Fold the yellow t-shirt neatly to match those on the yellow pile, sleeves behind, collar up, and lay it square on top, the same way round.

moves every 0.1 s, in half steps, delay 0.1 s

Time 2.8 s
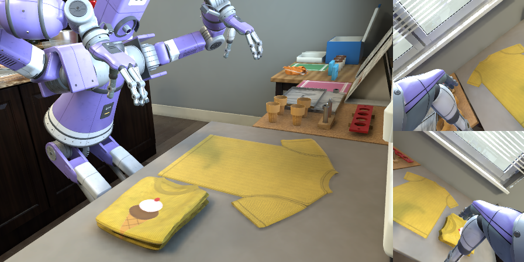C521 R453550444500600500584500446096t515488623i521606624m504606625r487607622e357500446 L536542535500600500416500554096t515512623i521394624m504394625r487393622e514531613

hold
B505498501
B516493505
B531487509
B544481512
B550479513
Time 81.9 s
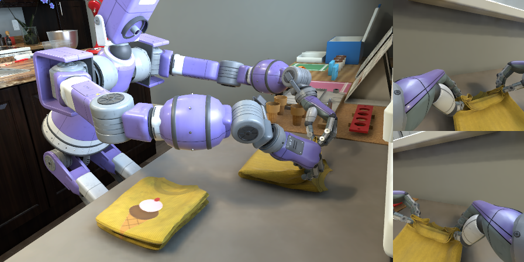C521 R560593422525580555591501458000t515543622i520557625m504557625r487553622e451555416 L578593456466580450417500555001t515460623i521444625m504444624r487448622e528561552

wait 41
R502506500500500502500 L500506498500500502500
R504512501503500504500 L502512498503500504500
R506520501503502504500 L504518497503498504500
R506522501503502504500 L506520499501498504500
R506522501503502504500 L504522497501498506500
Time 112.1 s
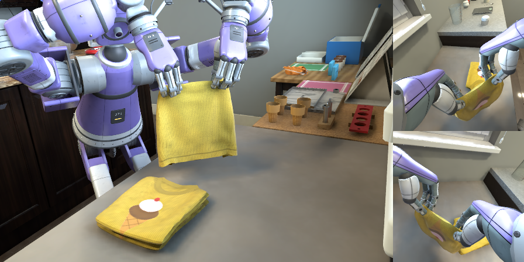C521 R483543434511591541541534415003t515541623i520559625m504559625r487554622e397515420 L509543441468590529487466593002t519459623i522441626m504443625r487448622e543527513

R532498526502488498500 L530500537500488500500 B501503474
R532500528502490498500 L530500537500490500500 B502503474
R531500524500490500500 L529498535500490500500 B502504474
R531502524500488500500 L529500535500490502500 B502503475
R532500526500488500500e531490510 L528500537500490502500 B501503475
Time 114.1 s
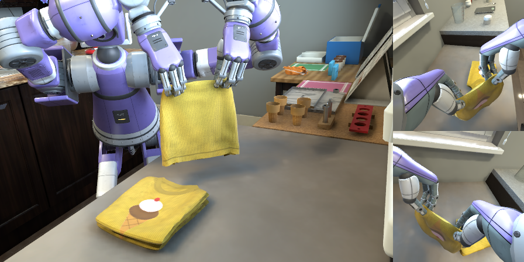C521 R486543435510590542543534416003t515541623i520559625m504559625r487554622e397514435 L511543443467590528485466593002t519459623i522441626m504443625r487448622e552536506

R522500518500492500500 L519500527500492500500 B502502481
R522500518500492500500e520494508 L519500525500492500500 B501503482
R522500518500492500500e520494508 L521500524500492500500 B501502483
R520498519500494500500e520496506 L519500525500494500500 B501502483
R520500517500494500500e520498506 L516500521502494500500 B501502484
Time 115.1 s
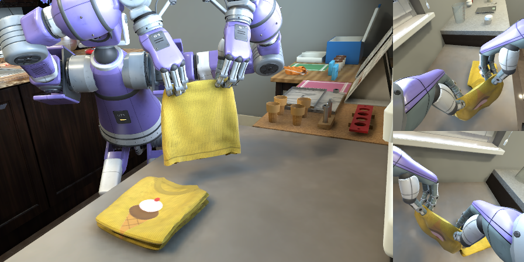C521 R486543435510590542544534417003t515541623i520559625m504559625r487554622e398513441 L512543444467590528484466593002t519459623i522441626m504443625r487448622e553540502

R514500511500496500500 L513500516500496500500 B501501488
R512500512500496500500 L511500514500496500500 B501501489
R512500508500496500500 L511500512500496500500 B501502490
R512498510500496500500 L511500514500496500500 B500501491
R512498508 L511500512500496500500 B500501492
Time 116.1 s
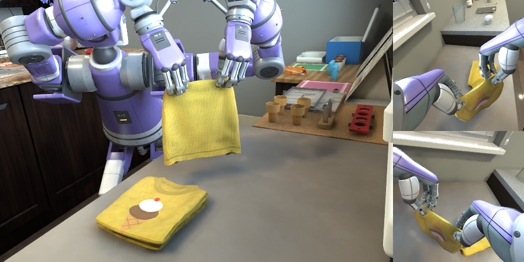C521 R487543435510590542544534417003t515541623i520559625m504559625r487554622e398514443 L512543444467590527484466593002t519459623i522441626m504443625r487448622e553542501

L503500506
R500500502 B500500498
hold
R502500502 L502500502
hold
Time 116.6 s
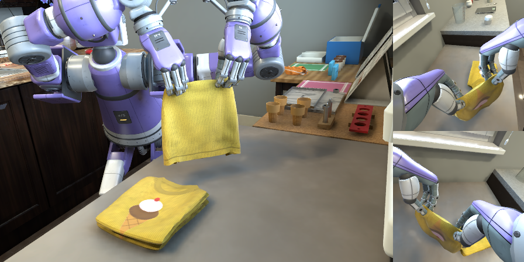C521 R486543436510590542544534417003t515541623i520559625m504559625r487554622e398514444 L512543444467590527484466593002t519459623i522441626m504443625r487448622e552542501

hold
hold
hold
hold
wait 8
R494500501500506500500 L497500496500506500500
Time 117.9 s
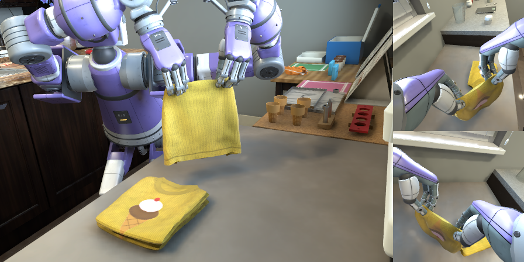C521 R487543436510590542544534417003t515541623i520559625m504559625r487554622e398514444 L512543444467590527484466593002t519459623i522441626m504443625r487448622e553542501

R490500502502512502500e487484505 L495500493502514502500
R486500503502516502500e485476507 L492502489502518502500
R484498503502518502500e483476507 L489502486502518502500
R484500503502518502500e482476510 L487500484504518499500
R484500503504520501500e480470514 L487500484504520499500
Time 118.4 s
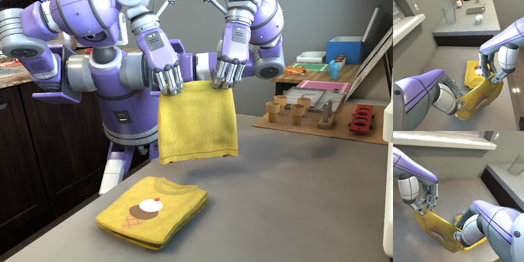C521 R484543437514590542533535413003t515541623i520559625m504559625r487554622e395510445 L510543442470590533497465593002t519459623i522441626m504443625r487448622e552541498

R482500503504522501500e480476510 L487500484502522502500
R483500505504522501500 L484500483502522502500
R483502505504522501500e485498499 L484502483504522499500
R483502505504522499500e486510492 L484504481504524499500
R485502505504524499500e489518488 L484502481504524499500
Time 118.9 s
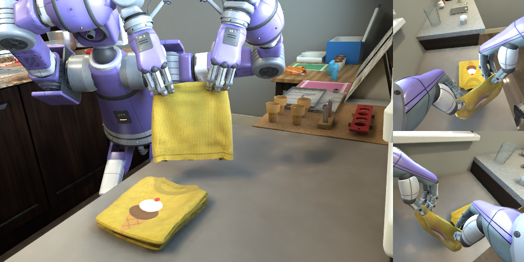C521 R480543438522588541515539409003t515541623i520559625m504559625r487554622e391505447 L507543438478588541515461591002t519459623i522441626m504443625r487448622e551539490

R487502505504524501500e496518489 L484502483504522499500
R487504505502522502500e496518489 L484502483502522500500
R489504504502522500500e496520489 L484504483502522500500
R491504504502522500500e497514493 L486504482502522500500
R493504503502520502500e499510496 L487504484502520500500
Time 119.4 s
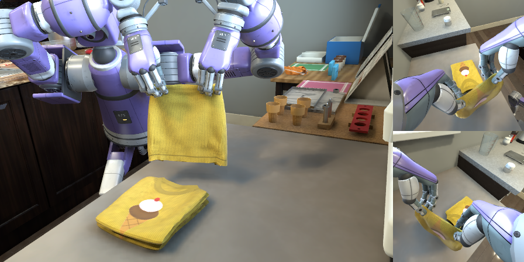C521 R476544439531587538496541409003t514541622i520559625m504559625r487554622e389510443 L503544433487587547533459585002t520459623i522441626m504444624r487448622e548537482

R493506505502518500500 L489506486502520500500
R494510503502518500500 L489510488502518500500
R496512501502516500500 L489514488502516500500
R496514503502514500500 L491516487502514500500
R496516503502514500500 L492516489500514500500
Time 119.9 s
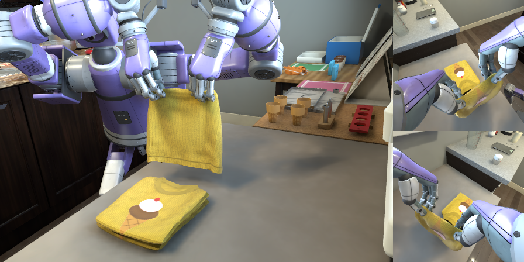C521 R475546439537586534482543411003t514541622i520559625m504559626r487554622e388511443 L500547430496586550547457577002t520459623i522441626m504444624r487448622e546537476

R496516503500512500500e495488505 L492514491500512500500
R498516502500510500500e495484507 L495516493500510500500
R498514502500510500500e497486507 L495514493500510500500
R498512500502508502500e497488507 L495512493500508500500
R500510500500506500500e500486508 L497510494500506500500
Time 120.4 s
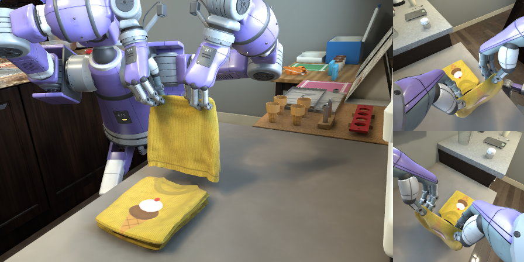C521 R475551440541586530473543414003t514541622i520559625m504559626r487554622e387509444 L499551427501586551554457572002t520459623i522441626m504444624r487448622e545538473

R500506500500504500500e499490506 L500506498
L500502500
hold
hold
hold
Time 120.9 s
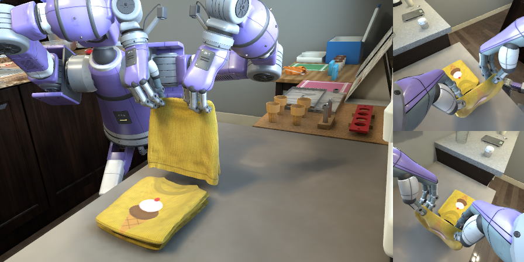C521 R475552440541586530471543415003t514541622i520559625m504559626r487554622e387507445 L498552427502586551556457571002t520459623i522441626m504444624r487448622e545538473

hold
hold
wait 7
R499504496 L499504496
R497510493 L498510492
R496512489 L496514489
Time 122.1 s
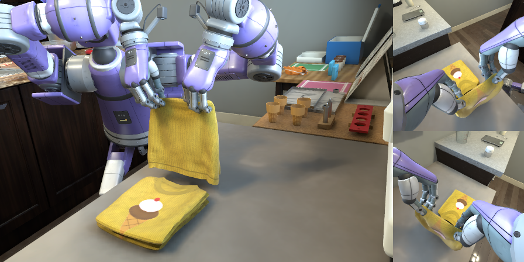C521 R475552440541586530471543415003t514541622i520559625m504559626r487554622e387507445 L498552427502586551556457571002t520459623i522441626m504444624r487448622e545538472

R493514485 L493514485
R492514481 L492512481
R489512476 L489512476
R484512469 L484512471
R481510465 L481512465
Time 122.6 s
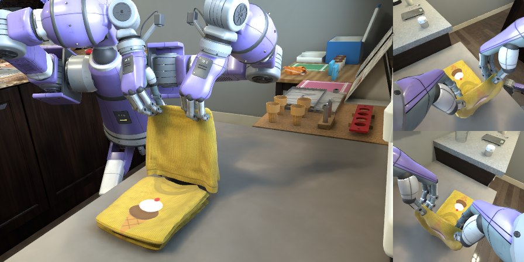C521 R473555435541586530471543415003t514541622i520559625m504559626r487554622e385510443 L497555422502586551556457571002t520459623i522441626m504444624r487448622e543539470

R478510461 L478510459
R475512458 L475512458e479494467
R475514456 L475514456
R475516456 L475516456
R477520456i500485494 L477520456502500500500
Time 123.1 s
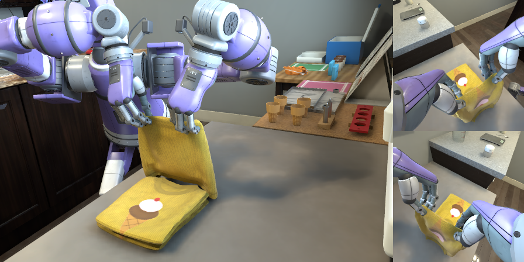C521 R467559425541586530471543415003t514541622i520559625m504559626r487554622e380514441 L491558412502586551556457571002t520459623i522441626m504444624r487448622e538538461

R477522456502500498500 L477522458
R478522459e480516494 L478522459502502498500
R479522463502502500500 L479522463
R481522467 L481522467502500500500
R484522469502500500500 L484524469
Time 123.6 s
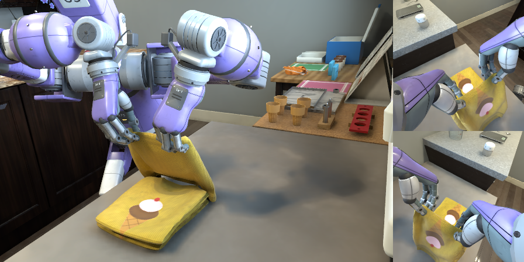C521 R461564414542585531471545415003t514541622i520559625m504559626r487554622e375519439 L485564401503585552556455570002t520459623i522441626m504444624r487448622e531539452

R486520472 L486520472
R488520478 L488518478500500498500
R488516482 L488516482
R491514485 L491514485
R494508491 L494508491
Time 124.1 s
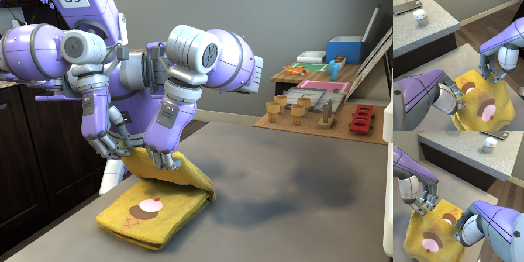C521 R457569407542585532472546416003t514541622i520559625m504559626r487554622e372523437 L481569394504585553555454570002t520459623i522441626m504444624r487448622e525541447

hold
R500500500
hold
R500500500502500500500
hold
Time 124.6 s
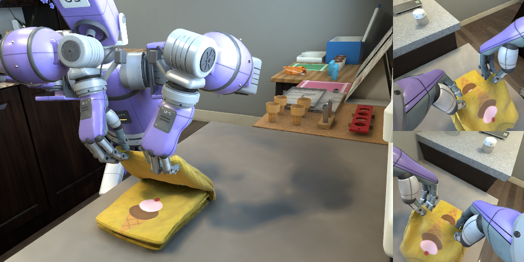C521 R457570406542585532471546416003t514541622i520559625m504559626r487554622e372524437 L481570393504585553555454570002t520459623i522441626m504444624r487448622e524541446

hold
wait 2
R498506492 L498508492502500500500
R495514485 L495516483
R490522478 L490522478
R485526474502500498500 L485524474
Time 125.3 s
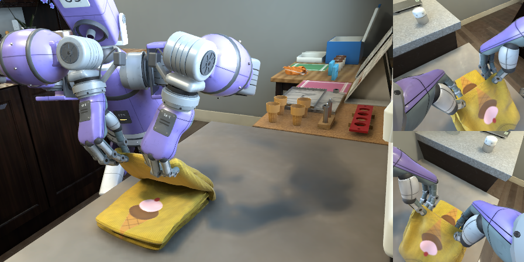C521 R456572405543585532472546416003t514541622i520559625m504559626r487554622e372525437 L480572392504584554555453569002t520459623i522441626m504444624r487448622e523542445

R484530472 L484528472502500500500
R484534469502500498500 L482534471
R484538469502502500500e495518497 L484538469502500498500
R482540469504502499500 L484540469504500497500
R484540472504500497500 L484540472504500497500
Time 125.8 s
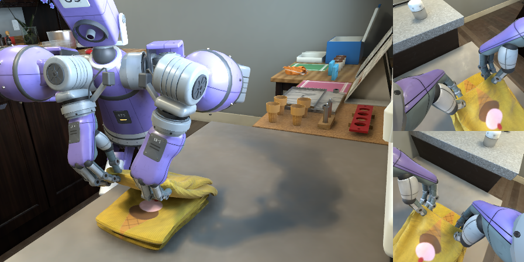C521 R452580397544583534472548417003t514541622i520559625m504559626r487554622e370531436 L476580384504583555555452569002t520459623i522441626m504444624r487448622e515544440

R484540472504500497500 L485542474504500497500e464506481
R488538478504500497500 L488538478504500497500
R490532482504500497500 L490532482
R491528485 L493530485502500498500i498516494
R494524489502500500500 L493522487502500498500
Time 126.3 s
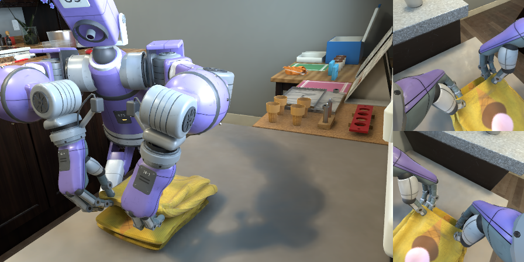C521 R449590391546581537473552419003t514541622i520559625m504559626r487554622e369538435 L473590378506581558554448567002t520459623i522441626m504444624r487448622e506547435

R494520491502500500500 L496518491
R497516494 L497516494502500500500
R500508498502500500500 Li500517494
hold
R500500500
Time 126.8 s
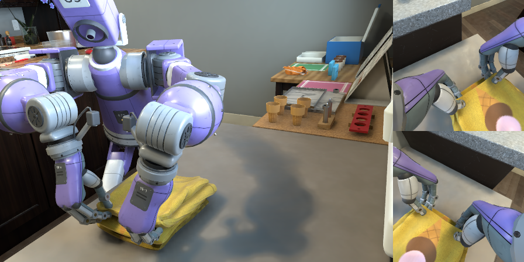C521 R448594389546580538474553420003t514541622i520559625m504559626r487554622e370541434 L472594376507580560553447566001t519459623i520441626m504444624r487448622e501548433

Lt499478490
L500500498
Lm500506498
hold
hold
Lr500501500
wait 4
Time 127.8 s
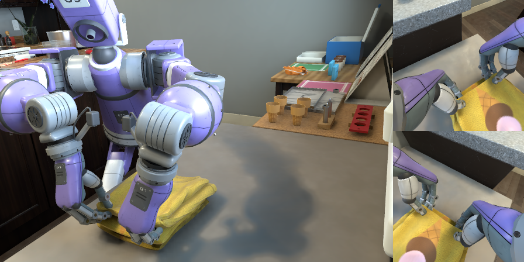C521 R448594389546580538474554420003t514541622i520559625m504559626r487554622e370541434 L472594376507580559553447566001t520459623i522442626m504444625r487449622e501548433

hold
Li499517493
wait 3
R500502498500502500500 L498502498502502500500
R497502496 L497502496
R497504496502504500500 L495504493502502500500
R497506494t503513495i500489496m500494497 L495504493502504500500
R497506494502504498500t502510497i500491497m500495498 L497504493
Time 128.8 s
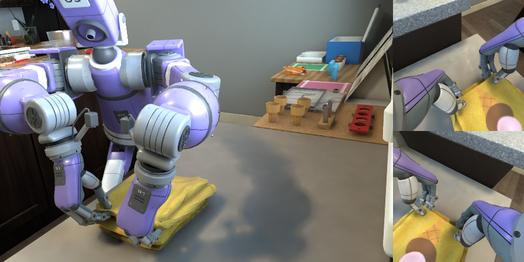C521 R447595388547580538472554421003t514541622i520559625m504559625r487554622e370541434 L471595375508579560554446564001t520459623i522442626m504444625r487449622e498548432

R497506494t503513495i500489496m500494497 L497504493500504498500
R497506496500504500500t503516494i499488496 L497504493500504498500
R497506496t503519492i499487495m501494497 L497504493
Rt503521490i499485494m501493497
Rt503521491
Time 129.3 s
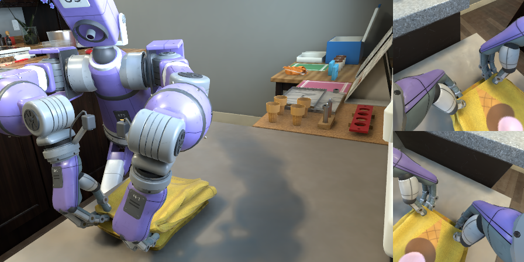C521 R447595387548579537471555422003t515540623i520559625m504557625r488553622e370542434 L470596373510579560555445563001t520459623i522442626m504444625r487449622e492547430

hold
hold
R500504498502500500500
hold
hold
R500504500
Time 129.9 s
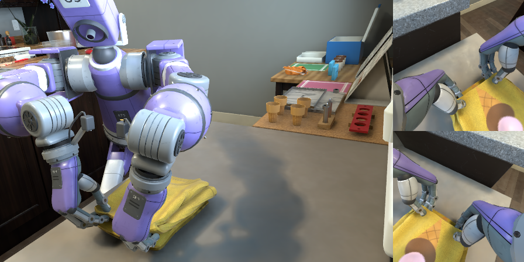C521 R447595387549579538471555422003t515540623i520559625m504558625r488553622e370542434 L470596373510579560555445563001t520459623i522442626m504444625r487449622e492547430

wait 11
R500500500498500500500 L500498498
R500496500496500503500 L500494498498500502500
R500492500494500503500 L498490500494500503500
R500490498494500503500t502514495i500489497m500495498 L500488500494500503500
R499492496494500503500t501508498i500493498m500496499 L500492498494500503500
R499496496494500503500r500499500 L497496496494500503500
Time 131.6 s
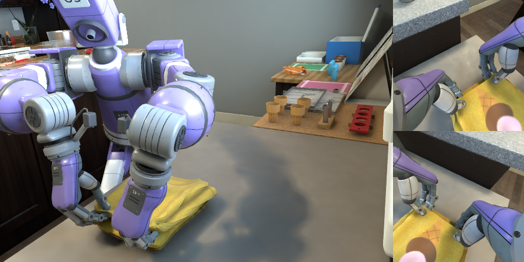C521 R447594387547581535470552420003t515540623i521558625m504558625r488553622e370541434 L470594373509581558556448564001t520459623i522442626m504444625r487449622e495547431

R500500498496500503500i500493497r500498500 L497500496496500503500
R497500496496500503500t501510497i500492498m500495498 L499500494496500503500
R497502494 L497500493
R497502493498500500500e502494500 L497502494498500502500
R497502494498500500500i499492497m501495498r500499499 L497502494
